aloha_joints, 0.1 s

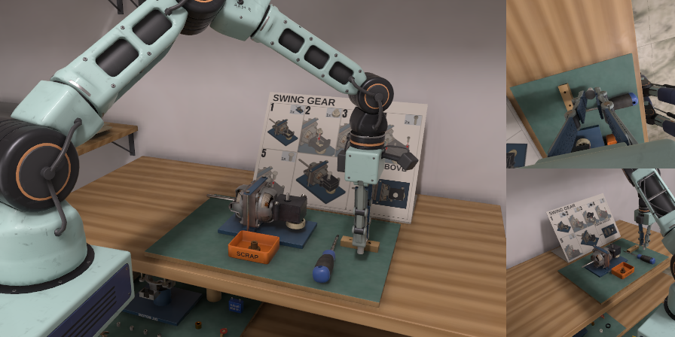R joints 19 53 -38 82 35 57 29, 456 -400 80, 0 -2 -100, -100 8 0, 20. Torso joints 399. Base. Camera -453 -464 533, 90 29 -34, 30 -95 0
[0.337, 0.918, -0.667, 1.424, 0.608, 0.999, 0.509, 0.15, 0.399, 0.000, 0.000, 0.000]

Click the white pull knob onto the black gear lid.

[0.244, 0.853, -0.691, 1.462, 0.577, 1.029, 0.583, 0.00, 0.399, 0.000, 0.000, 0.000]
